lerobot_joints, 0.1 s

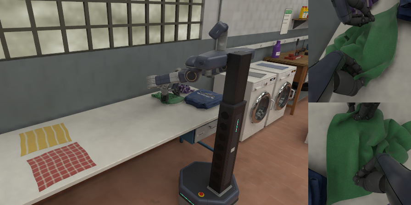R joints 18 66 -75 49 65 -81 -31, 567 -156 843, -27 -47 -84, 42 73 -54, 0, tips 14 48 124, 22 51 126, 4 48 126, -12 47 122, -28 49 110. L joints 29 72 -112 77 62 -28 20, 542 31 816, 2 -2 -100, -71 71 -3, 1, tips 16 -43 122, 20 -60 125, 4 -59 124, -13 -54 121, -28 -57 109. Torso joints 608. Base. Camera -827 1268 1611, 72 -57 -40, -62 -78 0
{"right_j1.pos": 17.8, "right_j2.pos": 65.7, "right_j3.pos": -75.2, "right_j4.pos": 48.9, "right_j5.pos": 64.6, "right_j6.pos": -80.8, "right_j7.pos": -31.4, "right_grip.pos": 0, "right_thumb_x.pos": 13.9, "right_thumb_y.pos": 47.8, "right_thumb_z.pos": 124.0, "right_index_x.pos": 22.2, "right_index_y.pos": 51.3, "right_index_z.pos": 125.9, "right_middle_x.pos": 3.9, "right_middle_y.pos": 48.2, "right_middle_z.pos": 126.0, "right_ring_x.pos": -12.2, "right_ring_y.pos": 47.0, "right_ring_z.pos": 121.9, "right_little_x.pos": -27.9, "right_little_y.pos": 49.4, "right_little_z.pos": 109.6, "left_j1.pos": 28.6, "left_j2.pos": 71.6, "left_j3.pos": -111.7, "left_j4.pos": 76.9, "left_j5.pos": 61.9, "left_j6.pos": -27.8, "left_j7.pos": 19.9, "left_grip.pos": 1, "left_thumb_x.pos": 16.2, "left_thumb_y.pos": -43.5, "left_thumb_z.pos": 121.6, "left_index_x.pos": 20.0, "left_index_y.pos": -60.0, "left_index_z.pos": 124.7, "left_middle_x.pos": 3.9, "left_middle_y.pos": -58.8, "left_middle_z.pos": 124.3, "left_ring_x.pos": -12.7, "left_ring_y.pos": -54.3, "left_ring_z.pos": 121.3, "left_little_x.pos": -27.9, "left_little_y.pos": -56.8, "left_little_z.pos": 109.3, "t1.pos": 607.9, "forward.pos": 0.0, "left.pos": 0.0, "turn_left.pos": 0.0}

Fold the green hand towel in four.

{"right_j1.pos": 19.5, "right_j2.pos": 66.5, "right_j3.pos": -76.2, "right_j4.pos": 51.0, "right_j5.pos": 66.1, "right_j6.pos": -80.5, "right_j7.pos": -30.1, "right_grip.pos": 0, "right_thumb_x.pos": 18.0, "right_thumb_y.pos": 69.8, "right_thumb_z.pos": 113.0, "right_index_x.pos": 19.6, "right_index_y.pos": 36.0, "right_index_z.pos": 119.0, "right_middle_x.pos": 4.9, "right_middle_y.pos": 41.2, "right_middle_z.pos": 121.5, "right_ring_x.pos": -12.2, "right_ring_y.pos": 48.5, "right_ring_z.pos": 121.9, "right_little_x.pos": -27.9, "right_little_y.pos": 51.4, "right_little_z.pos": 109.6, "left_j1.pos": 28.9, "left_j2.pos": 72.0, "left_j3.pos": -111.7, "left_j4.pos": 77.3, "left_j5.pos": 62.3, "left_j6.pos": -28.1, "left_j7.pos": 19.8, "left_grip.pos": 0, "left_thumb_x.pos": 19.1, "left_thumb_y.pos": -68.0, "left_thumb_z.pos": 108.8, "left_index_x.pos": 19.8, "left_index_y.pos": -42.0, "left_index_z.pos": 117.6, "left_middle_x.pos": 4.4, "left_middle_y.pos": -51.0, "left_middle_z.pos": 120.5, "left_ring_x.pos": -12.7, "left_ring_y.pos": -54.7, "left_ring_z.pos": 121.3, "left_little_x.pos": -27.8, "left_little_y.pos": -57.0, "left_little_z.pos": 109.3, "t1.pos": 607.2, "forward.pos": 0.0, "left.pos": -0.1, "turn_left.pos": 0.0}
